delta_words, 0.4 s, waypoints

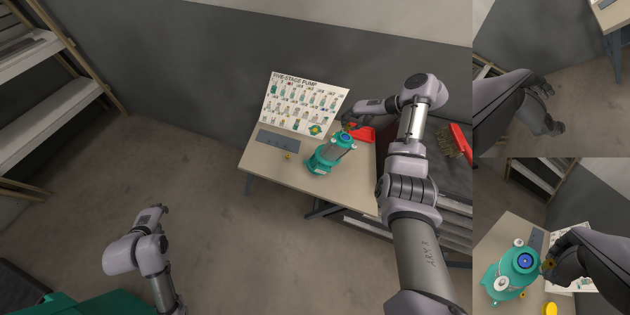R 478 518 441, 0 100 0, -80 0 60, 17, tips 15 31 124, 22 63 125, 5 63 125, -11 40 64, -27 37 58. L -286 659 82, -5 100 -2, 12 -1 -99, 60, tips 15 -10 125, 24 -84 126, 5 -84 125, -14 -85 122, -36 -84 109. Base. Camera 1574, 0 87 49, 100 0 0

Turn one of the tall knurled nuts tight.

R left 1 down 1 cw 40 close 16t505535483i498481493m500480490r500500496l500500496 L right 0 open 1t500500500i500500500r500500500l500500500 B500500500
